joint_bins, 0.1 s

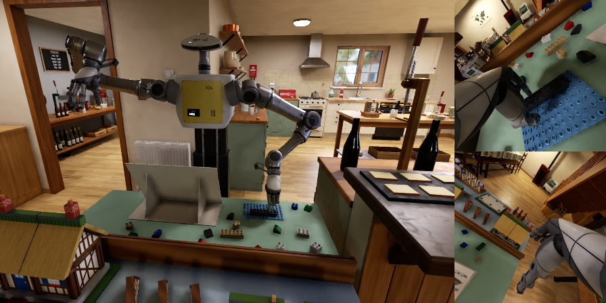R joints 13 97 18 119 -90 82 -145, 452 -384 530, 0 0 -100, 100 0 0, 104, tips 9 -10 133, 25 112 135, 7 113 135, -11 113 131. L joints -23 66 -44 124 -22 -44 84, 316 366 45, 3 0 -100, -100 -3 -3, 30, tips 13 -19 134, 16 -83 136, 7 -47 80, -11 -43 71. Torso joints 812. Base. Camera 1329 292 637, -94 -12 -30, -13 99 0

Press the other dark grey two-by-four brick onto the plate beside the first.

127 127 129 128 128 129 128 255 128 128 128 128 128 128 128 128 128 128 128 128 134 127 124 136 133 118 123 83 128 128 128 128 128 128 128 128 128 128 128 128 128 128 128 128
